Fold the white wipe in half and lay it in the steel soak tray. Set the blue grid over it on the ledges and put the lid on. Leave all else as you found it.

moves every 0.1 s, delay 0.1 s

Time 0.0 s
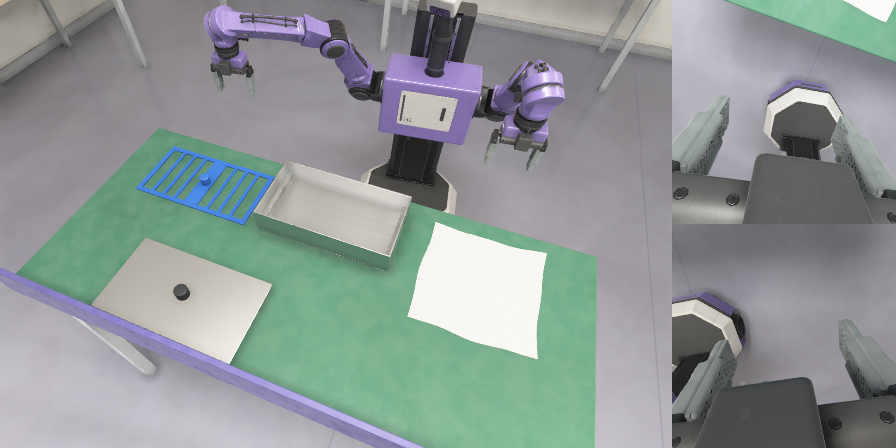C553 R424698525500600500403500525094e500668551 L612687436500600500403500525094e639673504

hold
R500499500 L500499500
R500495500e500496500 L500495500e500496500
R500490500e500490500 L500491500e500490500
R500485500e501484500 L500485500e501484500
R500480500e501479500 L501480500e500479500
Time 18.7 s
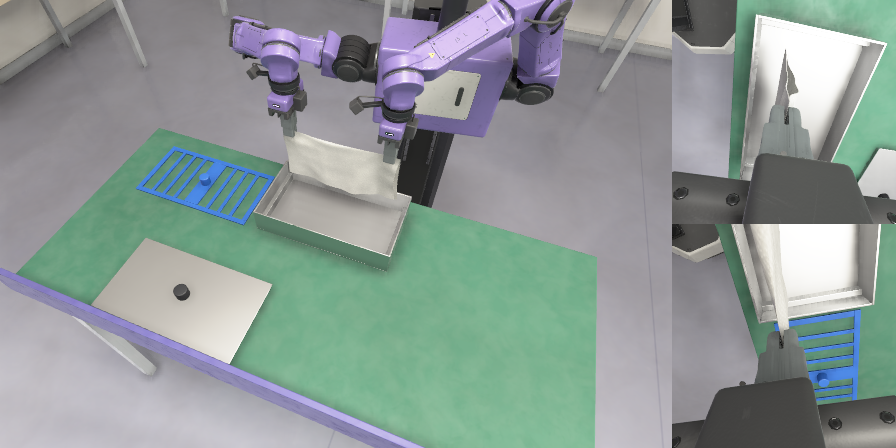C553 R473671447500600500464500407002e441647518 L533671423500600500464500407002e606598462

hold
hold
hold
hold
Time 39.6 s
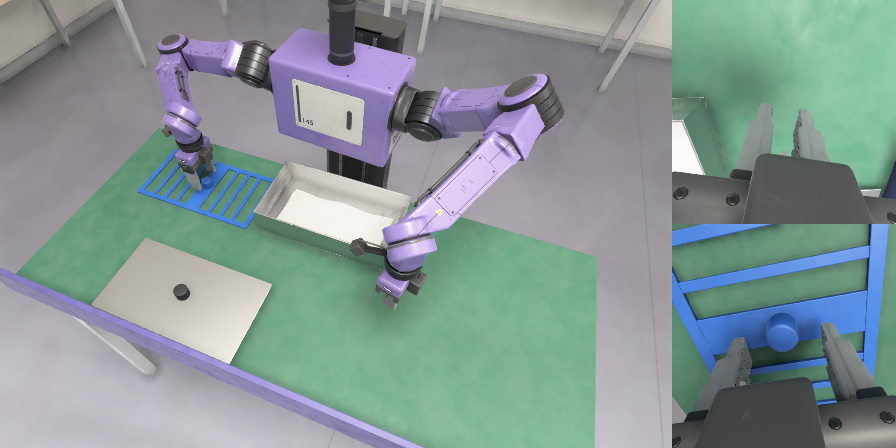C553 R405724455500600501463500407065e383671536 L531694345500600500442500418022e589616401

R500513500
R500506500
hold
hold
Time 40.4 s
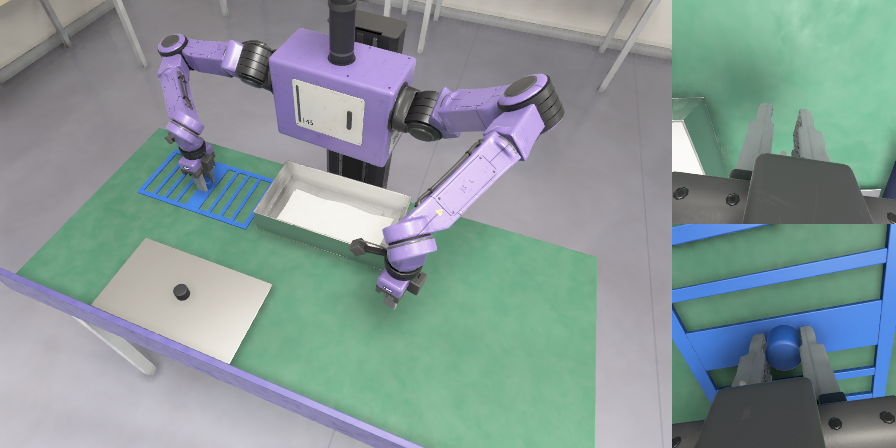C553 R405729455500600500463500407029e383671536 L531694345500600500442500418022e589616401

hold
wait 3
R500486500
R500471500
R500456500
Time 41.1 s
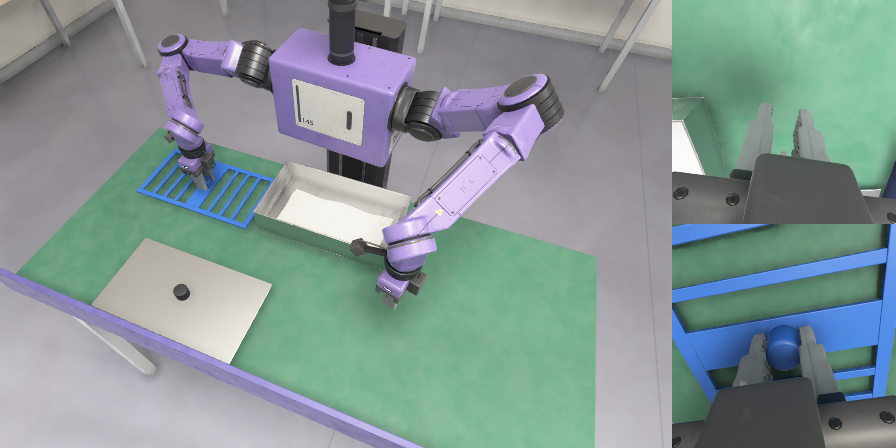C553 R405724455500600500463500407029e383671536 L531694345500600500443500418022e589616401

R501450499
R505448496
R511451490
R523461479
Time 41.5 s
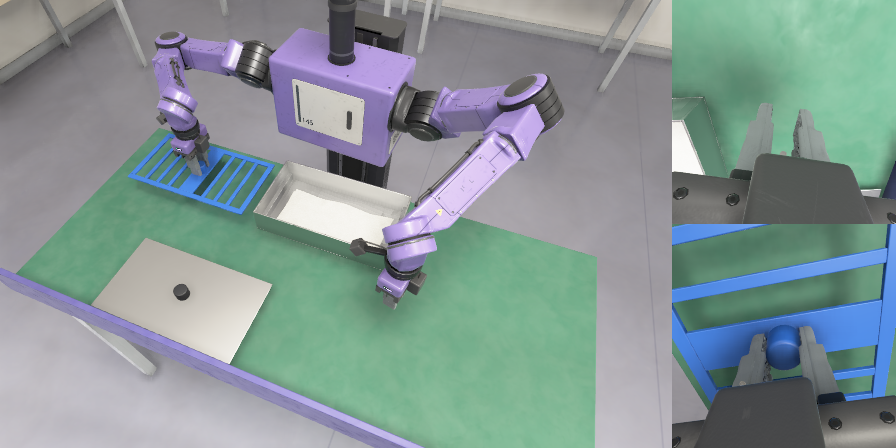C553 R407707454500600500463500407029e381665532 L531694345500600500443500418022e589616401

R535473469
R544485462
R549494460
R554498464
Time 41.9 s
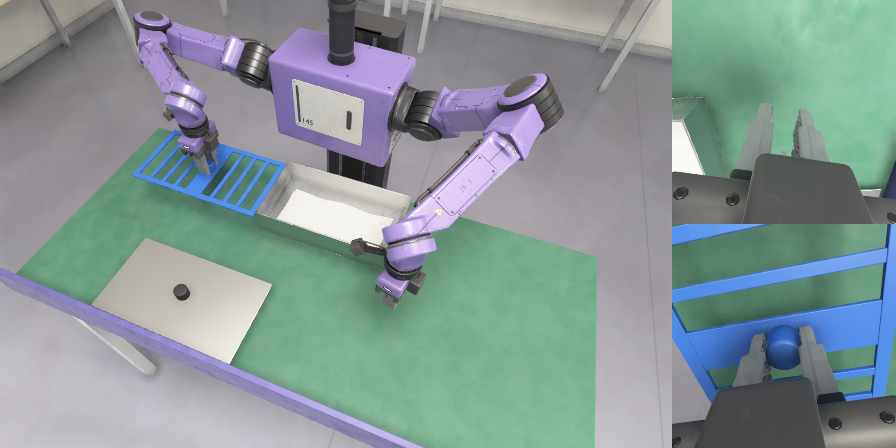C553 R420700442499600501463501407029e378640513 L531694345500600500442500418022e589616401

R558500469
R561500475e522463439
R562500479e526470441
R564500483e530474444
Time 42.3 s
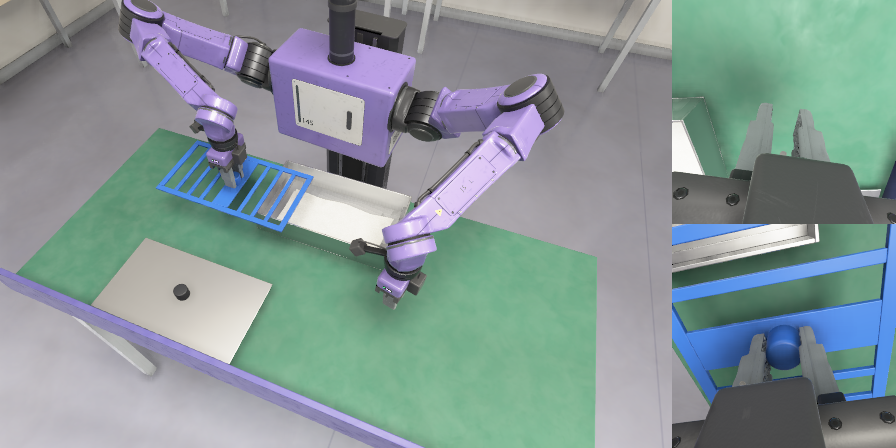C553 R440700431499600501463500407029e386624491 L531694345500600500442500418022e589616401

R565500486e535476447
R566500489e539479451
R566499492e542483454
R565499493
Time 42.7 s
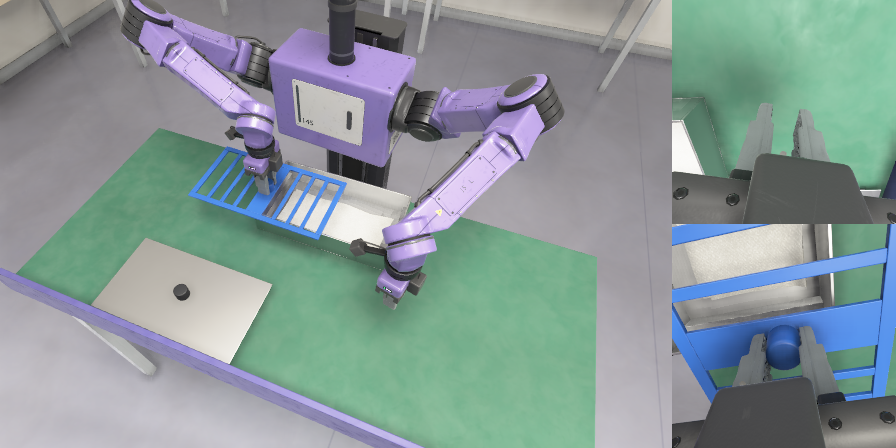C553 R463700427499600501463500407029e399616472 L531694345500600500442500418022e589616401

R565500494
R564500494
R563500495e549495468
R556502495e544499473
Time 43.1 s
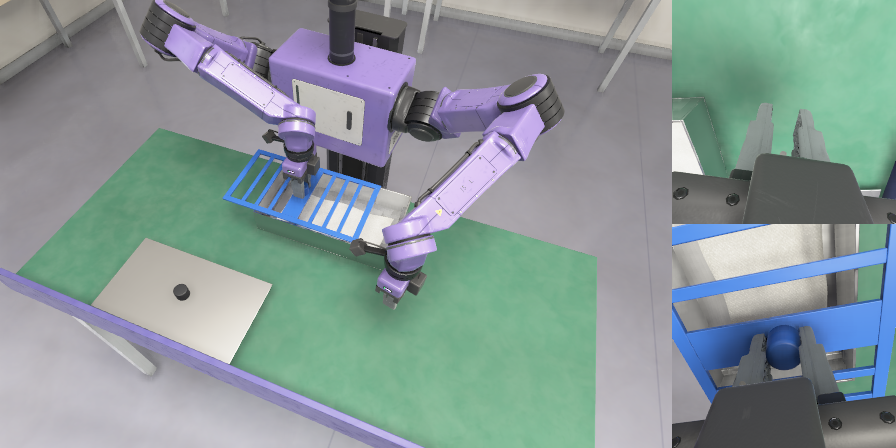C553 R485700424499600501463500407029e417612459 L531694344500600500443500418022e589616401

R547505496e537503478
R533513497
R521518499
R510515499
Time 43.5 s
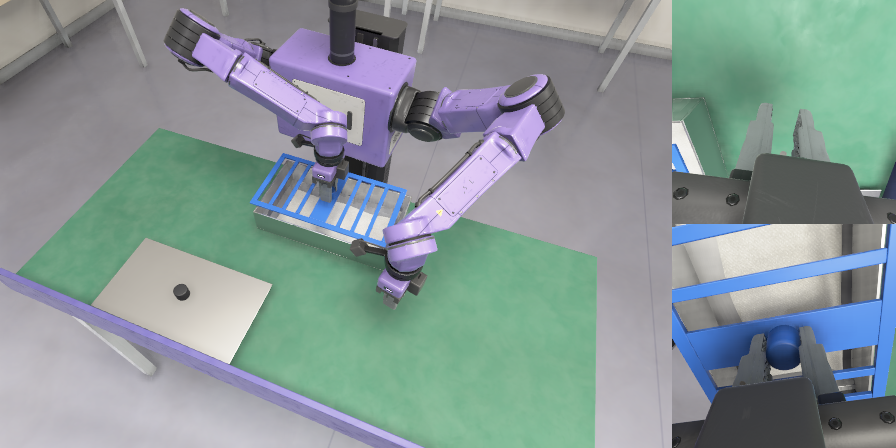C553 R499704423499600501463500407029e429613451 L531694345500600500442500418022e589616401

hold
hold
hold
R501504502
R501508502
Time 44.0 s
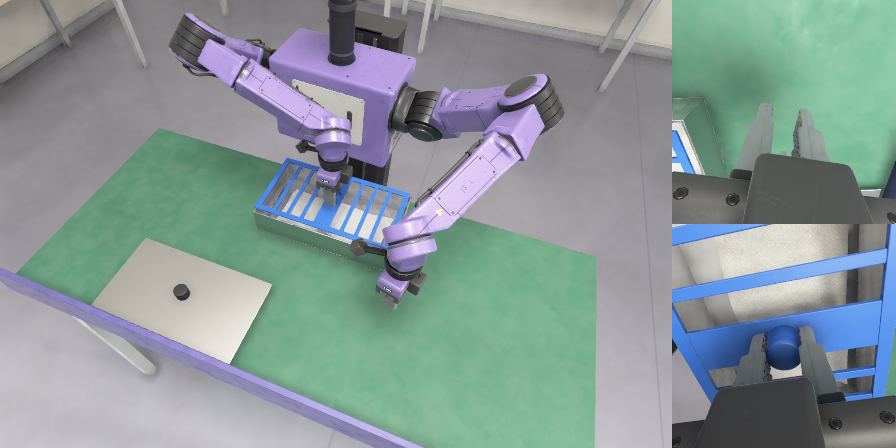C553 R500706423500600500463500407029e430614450 L531694345500600500442500418022e589616401

R501513502
R500516501
R500519501
R500520500
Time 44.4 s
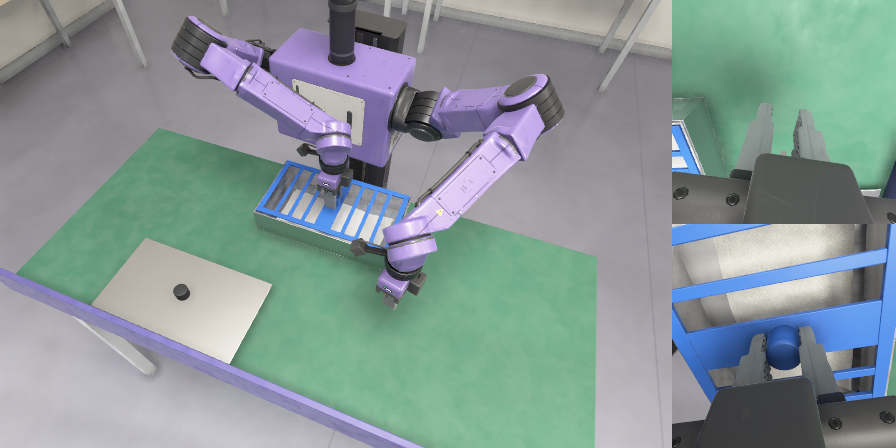C553 R500711423500600501463500407029e432616449 L531694345500600500443500418022e589616401

R500521500e504510491
R500520500
R500518501
R500514501
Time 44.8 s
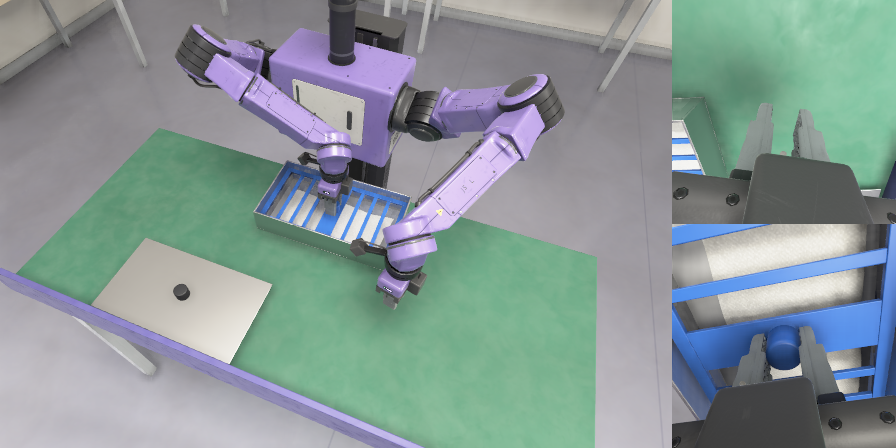C553 R500718423500600501463500407029e433619446 L531694344500600500443500418022e589616401

R500508501
hold
hold
hold
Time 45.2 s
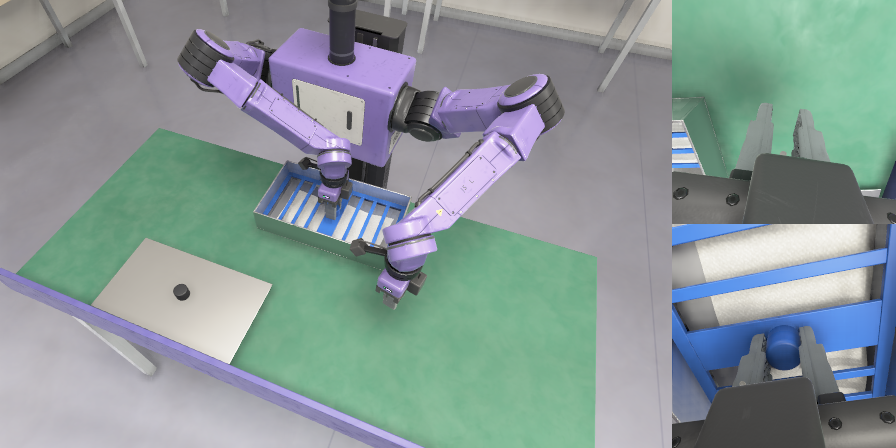C553 R500721423500600500463500407029e434620445 L531694345500600500442500418022e589616401

R499501500500500500536
hold
R500501500
hold
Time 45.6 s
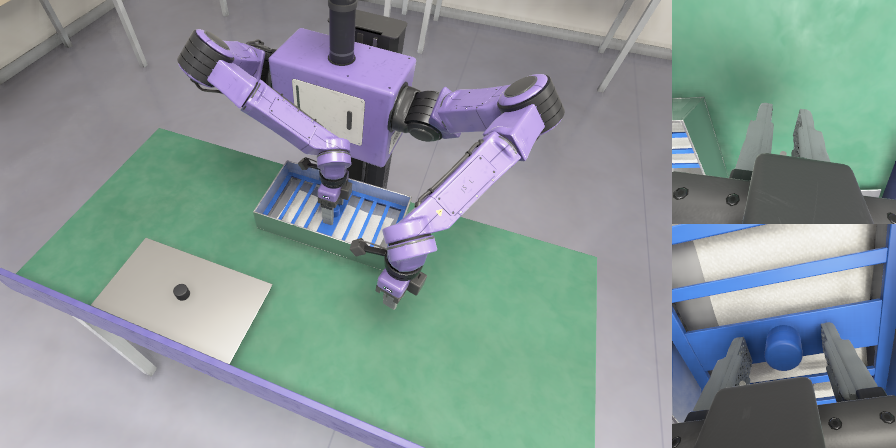C553 R500721423500600500463500407065e434620445 L531694345500600500442500418022e589616401

hold
hold
R500487500
R499473500
R497457498e485485515
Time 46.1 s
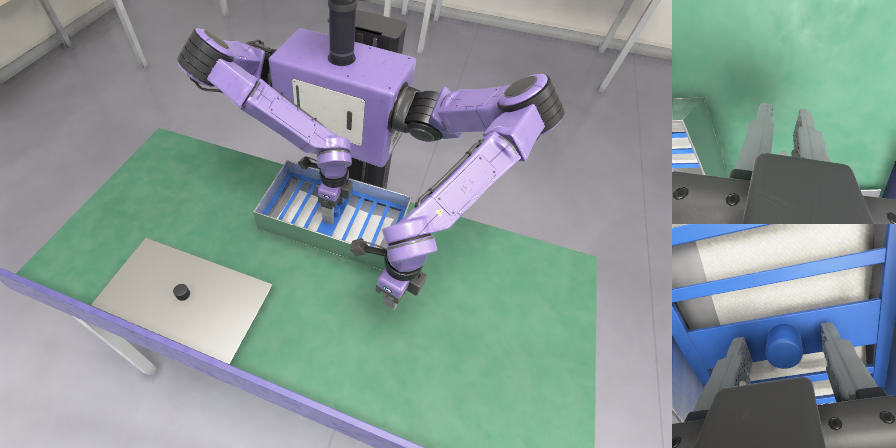C553 R500718423500600500463500407065e433618446 L531694344500600500442500418022e589616401

R493450495e481485518
R479457486e473491517
R465471477e468498514
R453486470e465506511
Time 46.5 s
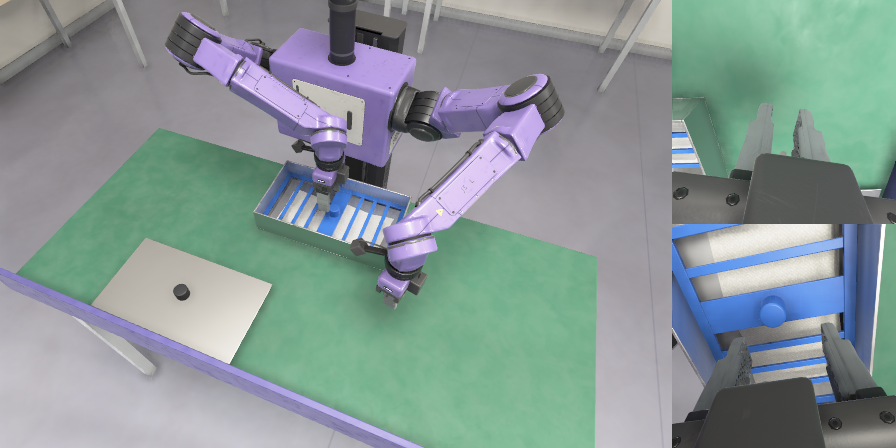C553 R494703419500600500463500407065e424614453 L531693345500600500442500418022e589616401

R448495467e466511508
R447499465
R448500466
R448500466
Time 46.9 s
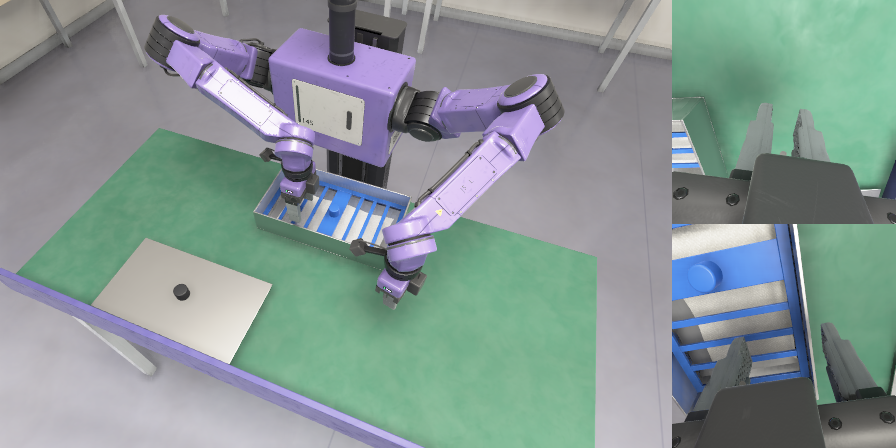C553 R475701407500600500463500407065e413618456 L531694345500600500443500418022e589616401

R448500466e476516506
R447500465e478517504
R447501465e481517503
R447500466e485515501
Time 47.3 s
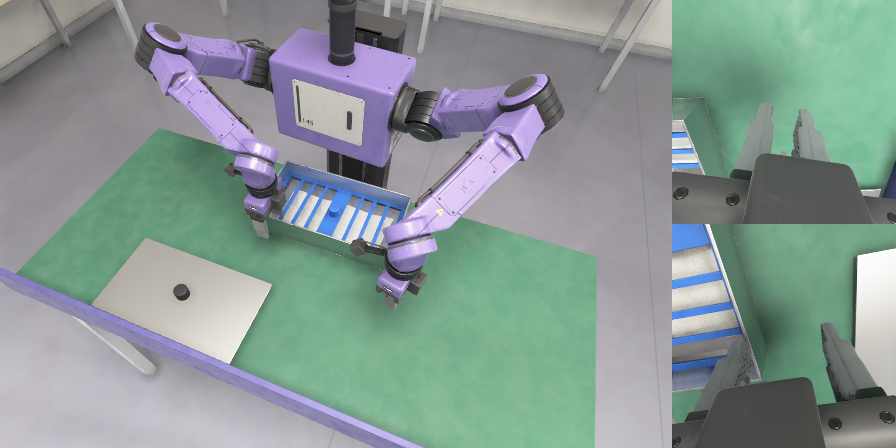C553 R457701395500600500463501407065e405624457 L531694345500600500443500418022e589616401

R448500466
R448500466
R447501466
R447500466e496517493
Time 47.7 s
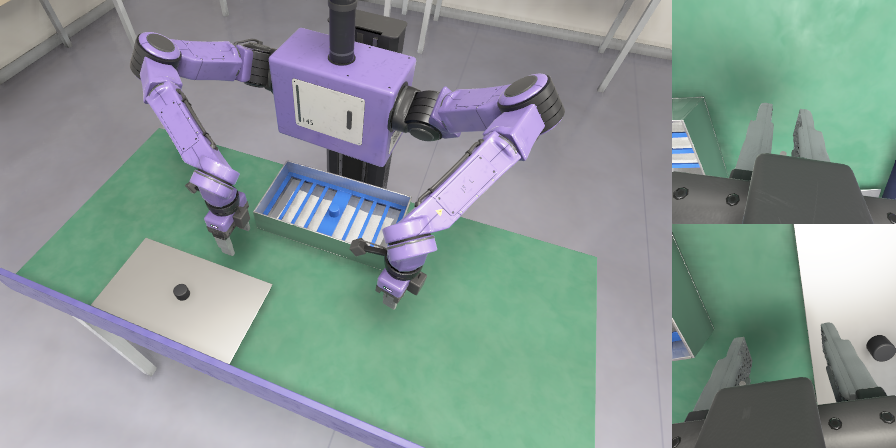C553 R438701384500600501463501407065e401629457 L531694345500600500443500418022e589616401

R448500465e498519491
R448501465
R449504466
R454512469
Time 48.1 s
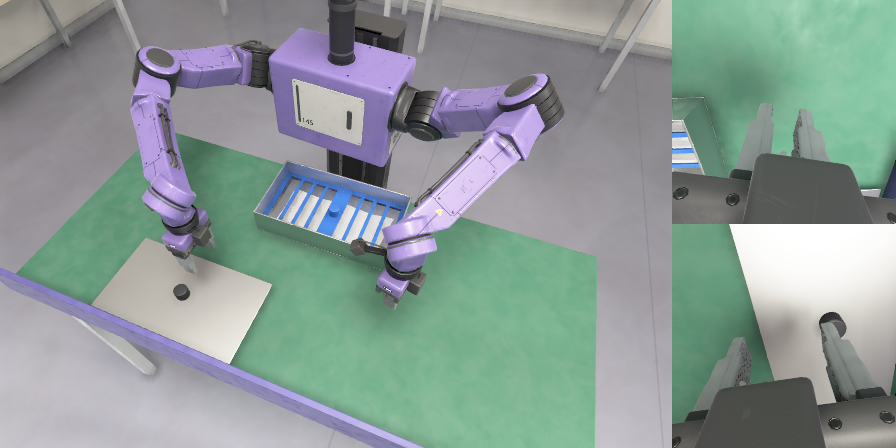C553 R419702372500600501463501407065e402636453 L531694345500600500442500418022e589616401

R460522473
R473528481
R485529489
R495520495
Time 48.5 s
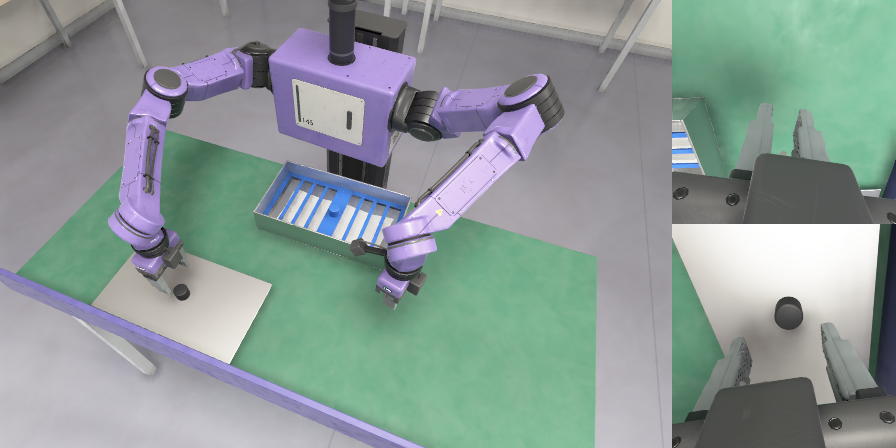C553 R407710365500600501463501407065e404644447 L531694344500600500442500418022e589616401

hold
hold
hold
R500500500
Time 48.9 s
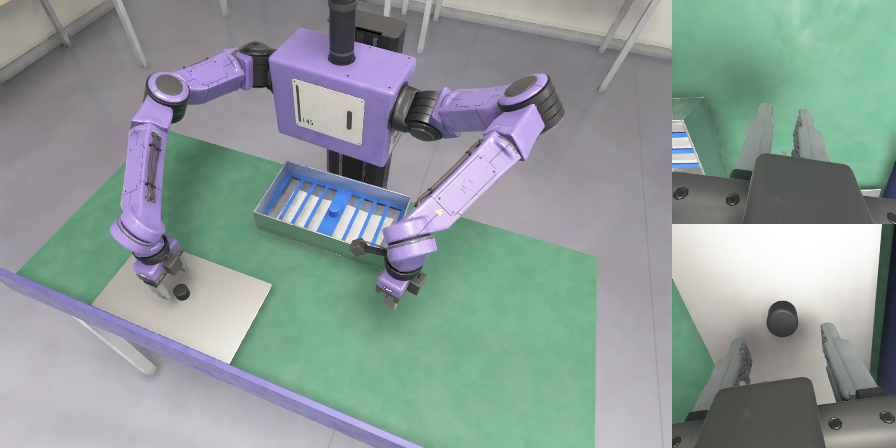C553 R407713364500600500463500407065e404645447 L531694345500600500442500418022e589616401

R500502500
R500512500
R500522500e499513497
R500527500e499516496
R500526499
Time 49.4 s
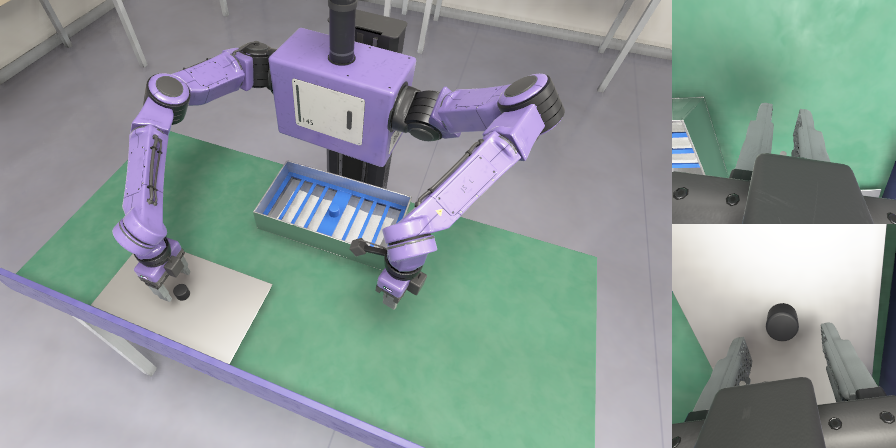C553 R407718364500600500463500407065e404649446 L531694345500600500442500418022e589616401

R500524500
R501520500
R501513501
R500506500
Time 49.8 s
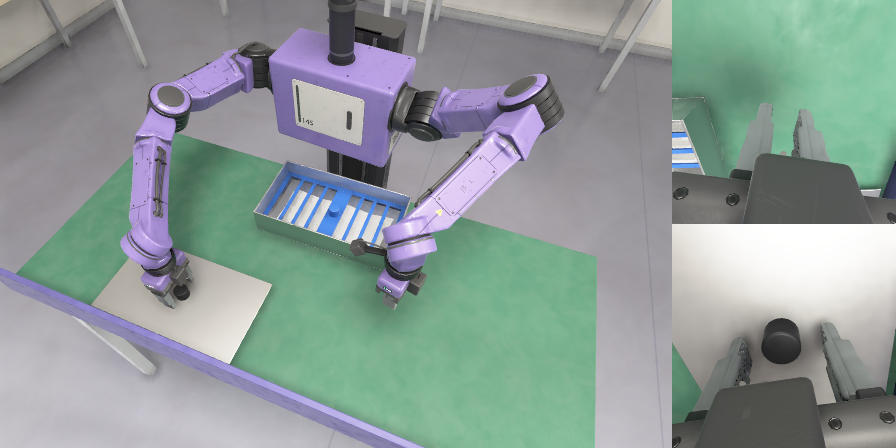C553 R407726364500600500463500407065e405652446 L531694345500600500442500418022e589616401

hold
hold
hold
R500500500500500500460
R500500500500500500460
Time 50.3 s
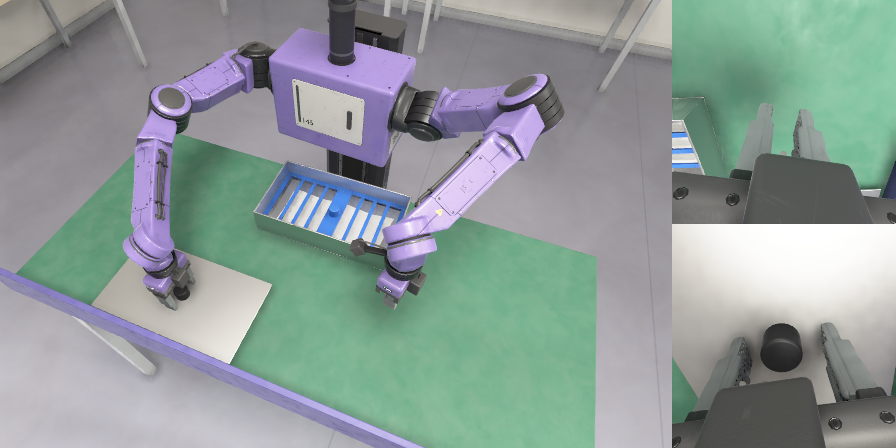C553 R407727364500600500463500407065e404652446 L531694345500600500442500418022e589616401

R500500500500500500460
R500499500500500500467
hold
hold
hold
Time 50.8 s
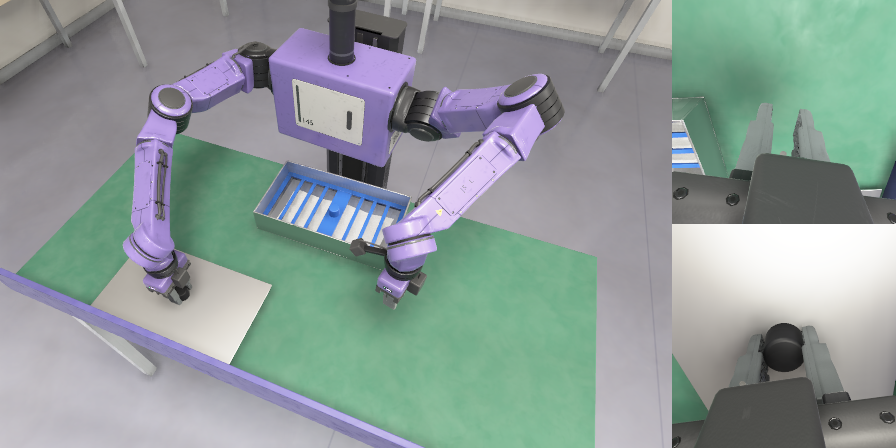C553 R407727364500600500463500407033e404652446 L531694345500600500442500418022e589616401

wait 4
R500485500
R500470500
R500454500
R502446501e499478506
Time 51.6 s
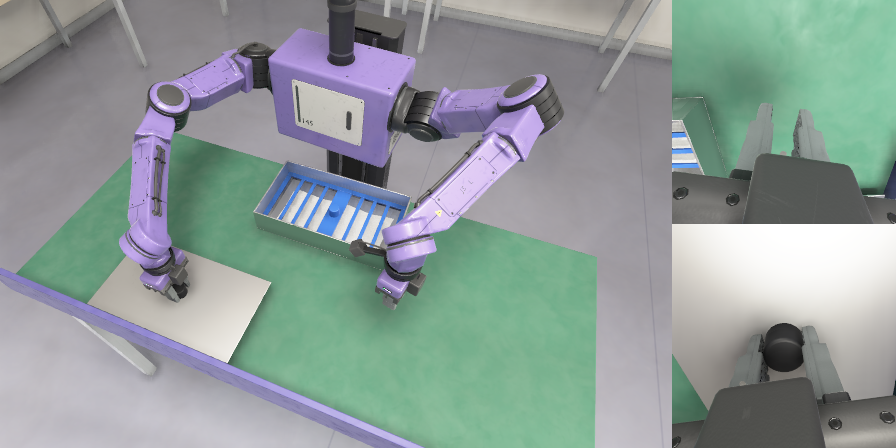C553 R407719364500600501463501407033e404648446 L531694344500600500442500418022e589616401

R507444504
R513447508
R524459516
R536471524
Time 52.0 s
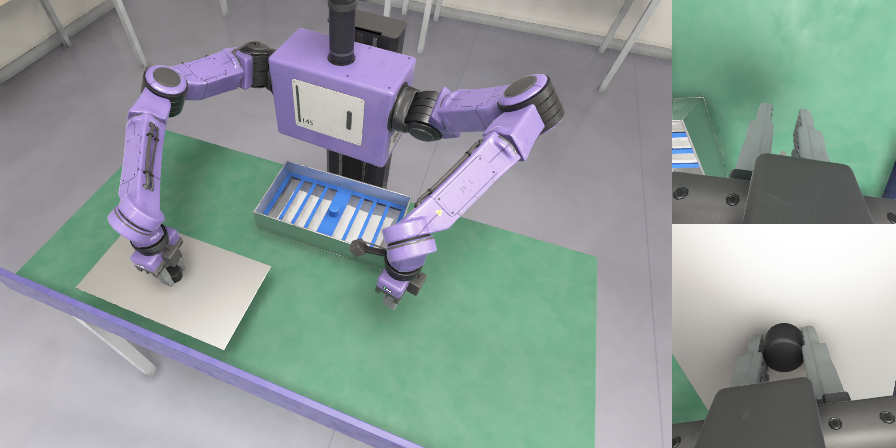C553 R411702366500600500463500407033e404639450 L531694344500600500443500418022e589616401

R547483531
R552491535e492480518
R555495537
R555497537
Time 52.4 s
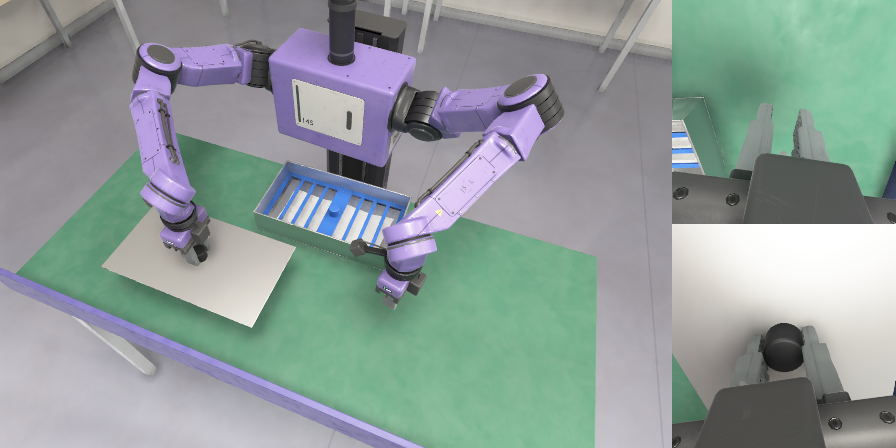C553 R428698377499600500463500407033e401631456 L531694344500600500442500418022e589616401

R555497536
R555497537e506484506
R555497537
R555497537
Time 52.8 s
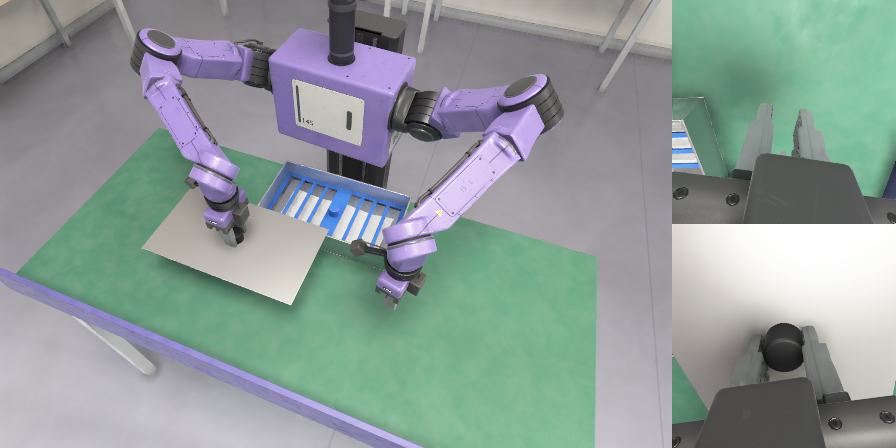C553 R448698390499600500463500407033e403625458 L531694344500600500442500418022e589616401

R555497536
R555497536e517484498
R555497536e519486496
R552498535
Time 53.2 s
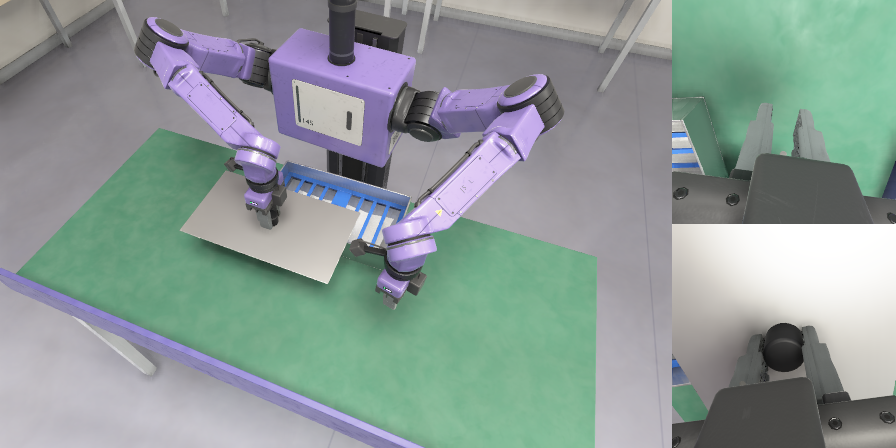C553 R467697402499600500463500407033e409619458 L531694344500600500443500418022e589616401

R545498530
R536498525
R525497517
R517498512
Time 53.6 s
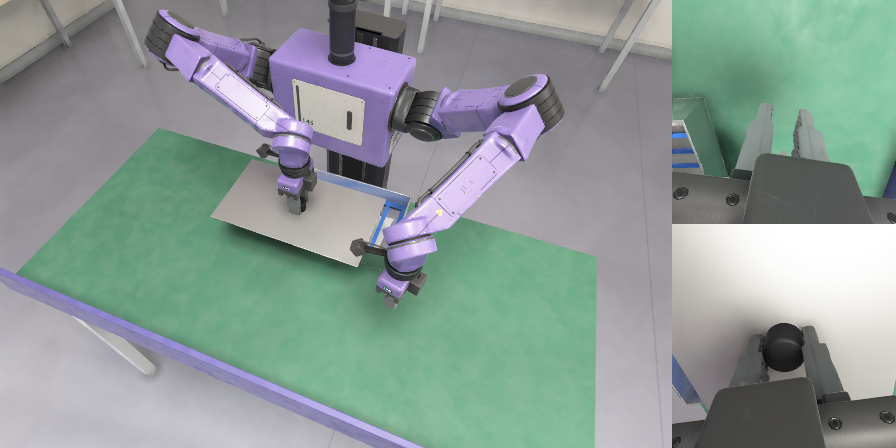C553 R481697411499600500463500407033e416615457 L531694344500600500442500418022e589616401

hold
hold
R501498501
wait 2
R511501508
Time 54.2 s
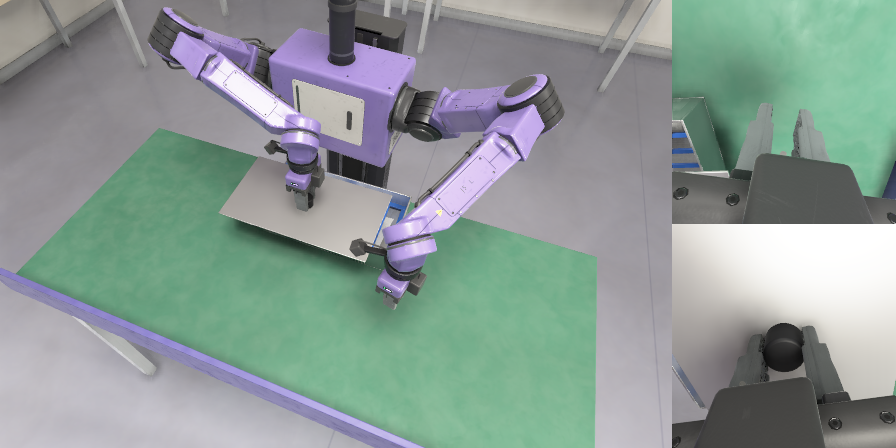C553 R483697412500600501463500407033e418614456 L531694344500600500442500418022e589616401

R522504515e512498495
R532507522
R535507524
R532508522
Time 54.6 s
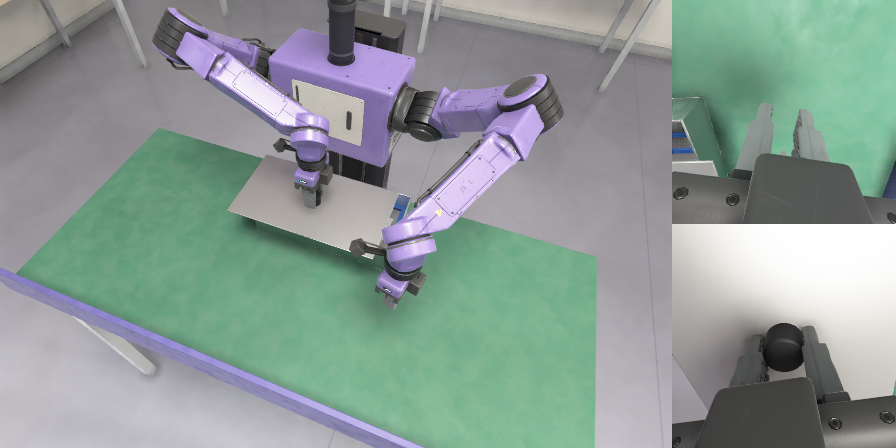C553 R489699416500600500463500407033e421613455 L531694344500600500442500418022e589616401

R525509518
R516512512
R509515507e508506492
R503516503
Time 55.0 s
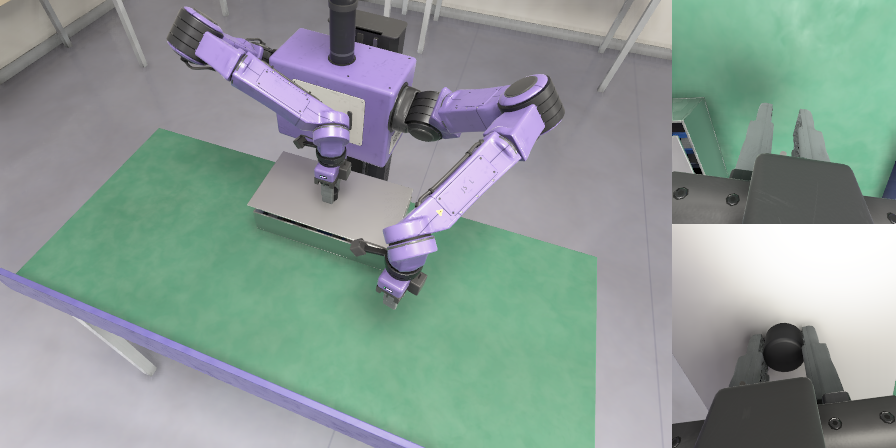C553 R500703423500600500463500407033e430613452 L531694345500600500443500418022e589616401

R501514502
R500511501
R500510501
hold
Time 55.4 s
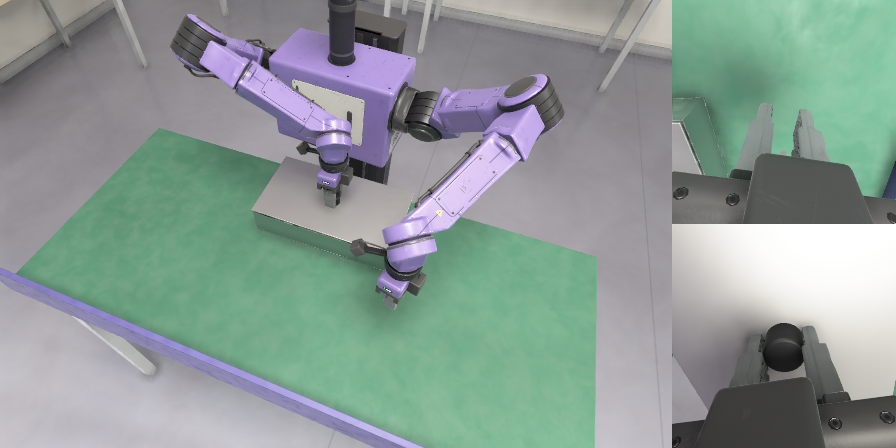C553 R500709423500600500463500407033e431615450 L531694344500600500442500418022e589616401

hold
R500500500
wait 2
R500502500500500500532
hold
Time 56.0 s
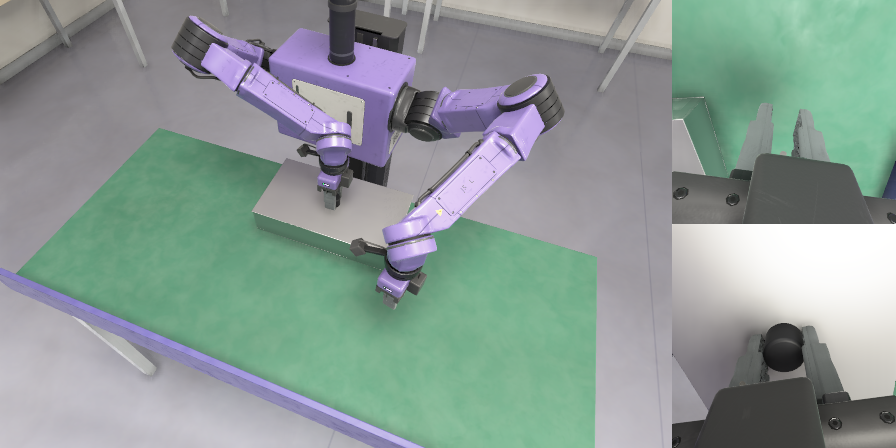C553 R500710423500600500463500407042e431615449 L531694345500600500442500418022e589616401

hold
hold
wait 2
R499493500
R499482500
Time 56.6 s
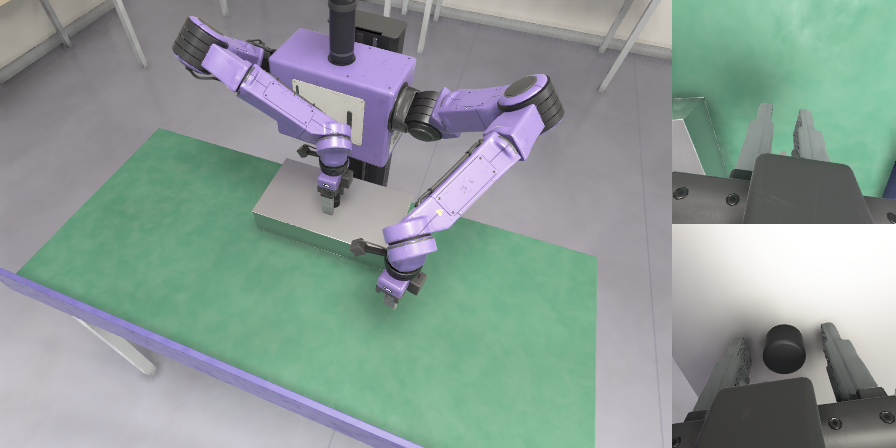C553 R500710423500600500463500407065e431615449 L531694345500600500443500418022e589616401

R495470502
R488461506e481486519
R478459511e472486525
R469461515e464488531
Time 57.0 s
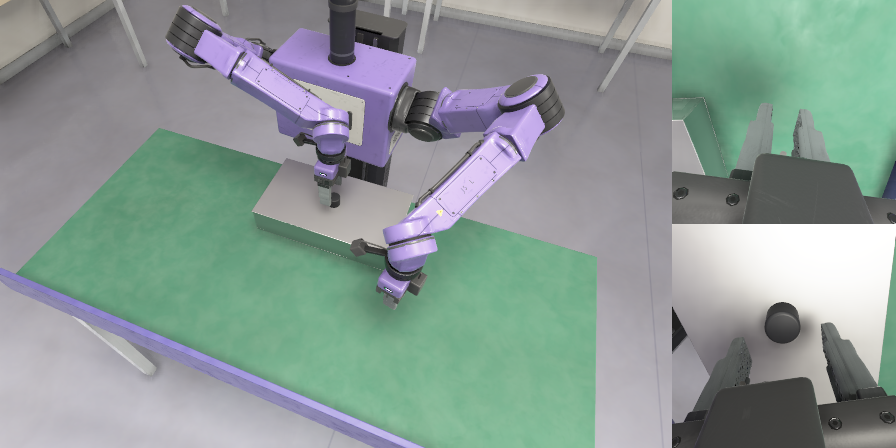C553 R497698425500600500463500407065e425610456 L531694344500600500443500418022e589616401

R461466518e460491535
R457470520
R459473520
R463476518
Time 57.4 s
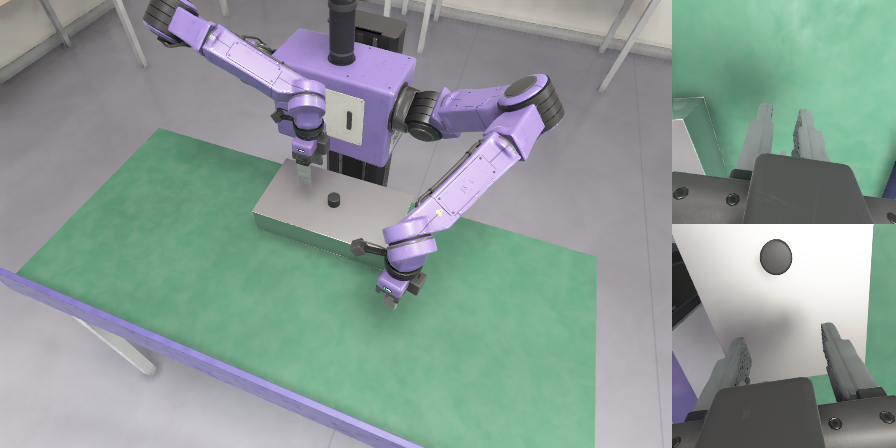C553 R483687432500600500463500407065e411607469 L531694345500600500442500418022e589616401

R470481514
R477486510
R485491507
hold
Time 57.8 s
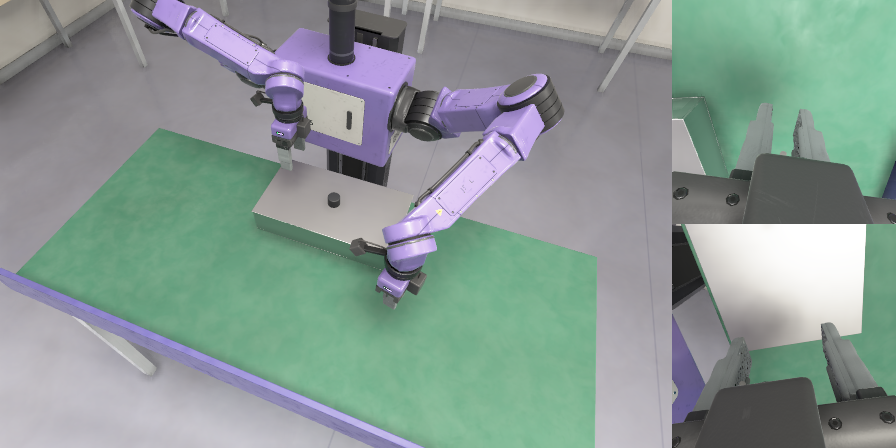C553 R474681436500600500463500407065e404608479 L531694345500600500443500418022e589616401

hold
hold
hold
hold
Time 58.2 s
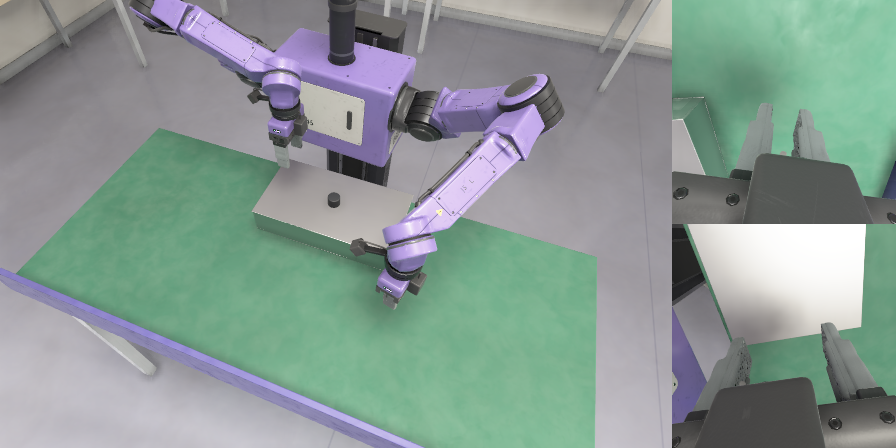C553 R473680436500600500463500407065e404608480 L531694345500600500443500418022e589616401

R499500500
R499501500
hold
hold
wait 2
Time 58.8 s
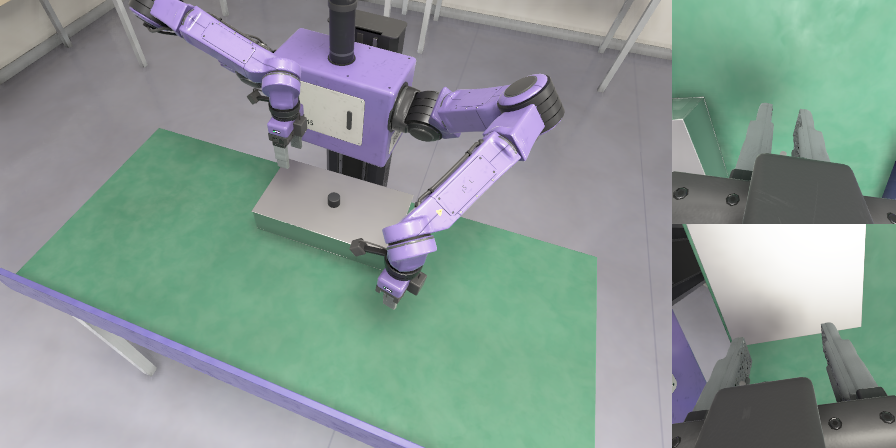C553 R473681436500600500463500407065e404608480 L531694345500600500442500418022e589616401

hold
hold
hold
hold
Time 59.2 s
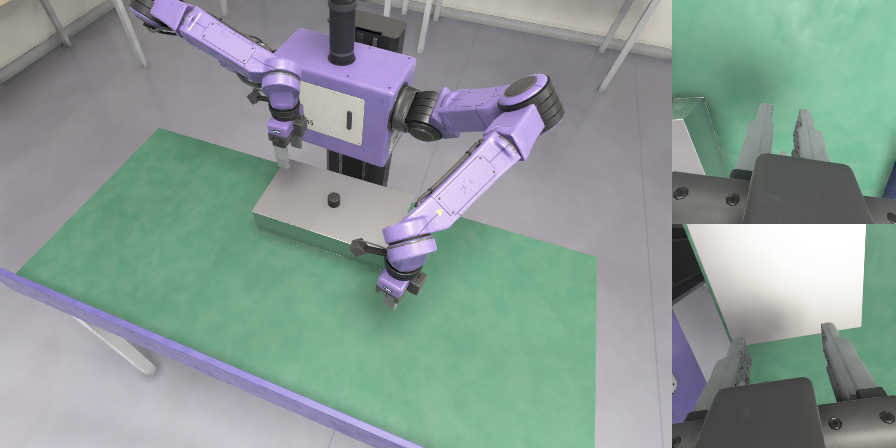C553 R473681436500600500463500407065e404608480 L531694345500600500442500418022e589616401

hold
hold
hold
hold
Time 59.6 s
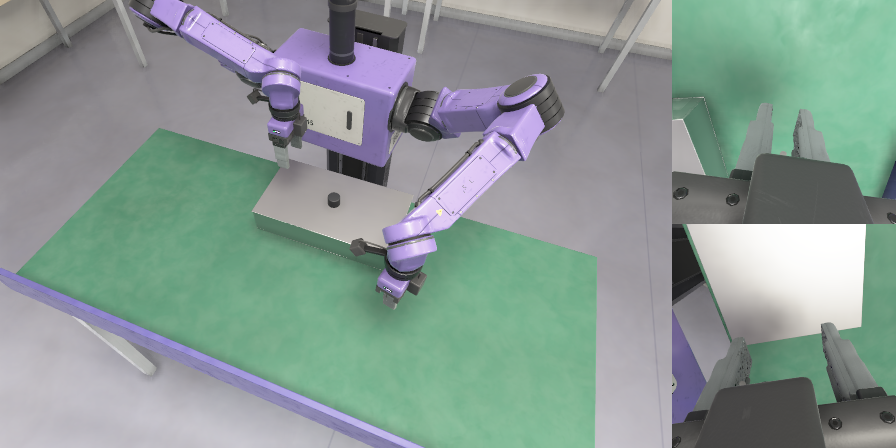C553 R473681436500600500463500407065e404608480 L531694345500600500442500418022e589616401

done
